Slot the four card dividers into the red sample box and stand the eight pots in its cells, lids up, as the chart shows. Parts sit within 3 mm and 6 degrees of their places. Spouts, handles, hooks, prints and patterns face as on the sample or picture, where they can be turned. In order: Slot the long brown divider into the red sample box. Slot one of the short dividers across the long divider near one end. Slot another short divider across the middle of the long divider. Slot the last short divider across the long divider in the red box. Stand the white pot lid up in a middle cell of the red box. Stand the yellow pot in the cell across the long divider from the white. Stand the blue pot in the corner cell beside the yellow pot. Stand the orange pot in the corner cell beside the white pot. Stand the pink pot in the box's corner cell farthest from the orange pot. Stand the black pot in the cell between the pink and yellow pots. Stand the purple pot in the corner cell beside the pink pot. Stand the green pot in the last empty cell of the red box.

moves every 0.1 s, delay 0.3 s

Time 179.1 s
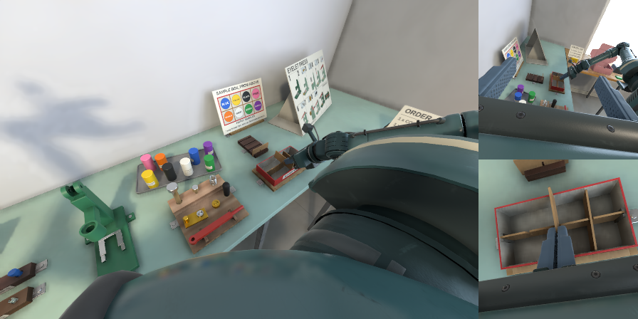C544 R547615365462578550580501560002e614528300 L402508305581507558558493419110e380557224 E464545

R500514500
R500514500
R500514500
R500516500
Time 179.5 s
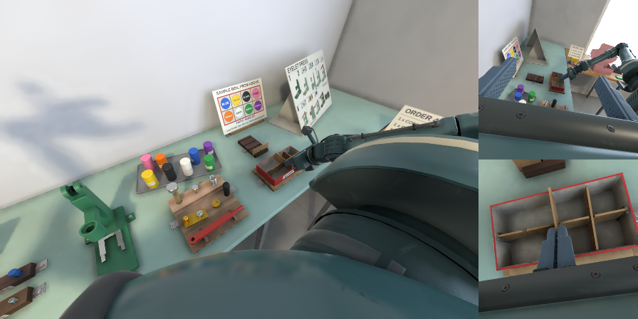C544 R547617365462578550580501560002e614529301 L402508305581507558558493419110e380557224 E464545

R500518500
R500515500
R500513500
R500513500
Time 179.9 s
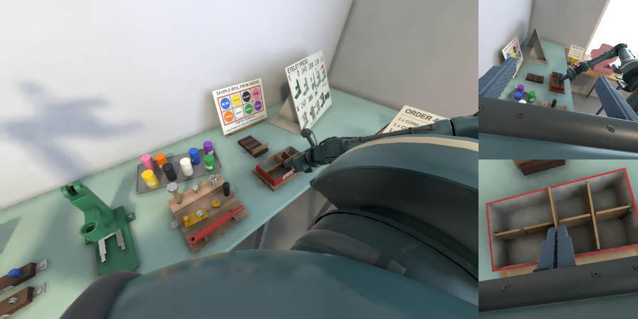C544 R547620365462578549580501560002e614530302 L402508305581507558558493419110e380556223 E464545

R500514500
R500515500
R500502501499500500500
hold
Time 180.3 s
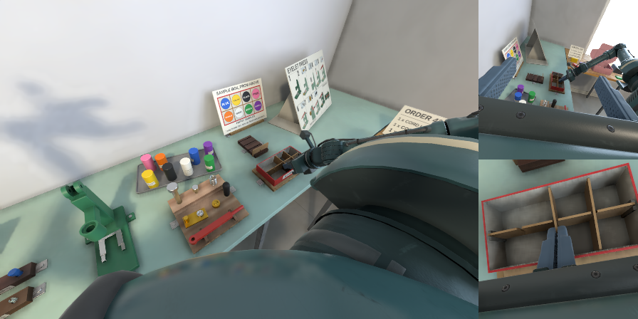C544 R547621365463578550580500560002e614531303 L402508305581507558558493419110e380557224 E464545

hold
hold
hold
hold
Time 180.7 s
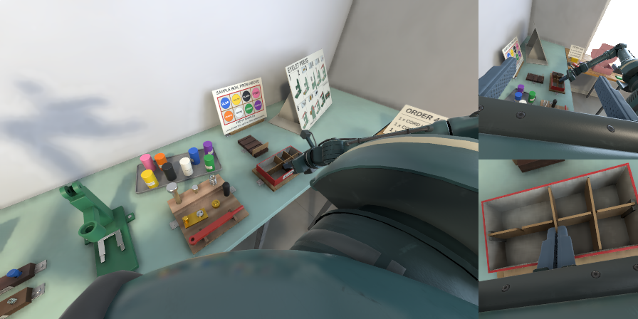C544 R547621365463578549580501560002e614530302 L402508305581507558558493419110e380556223 E464545

R500500500
hold
R500501501
hold
R500501501500500500514
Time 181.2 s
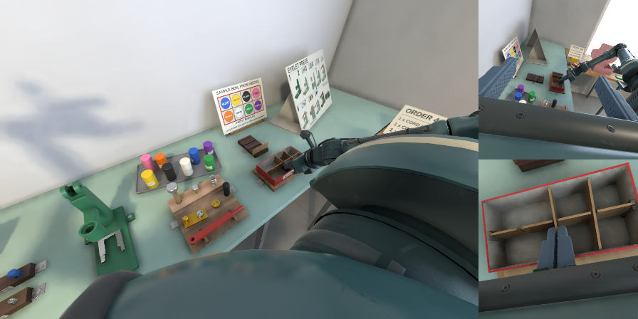C544 R547621364463579549580501560002e614530302 L402508305581507558558493419110e380556223 E464545

hold
hold
R498501499
R497499498
R500494500499501500500
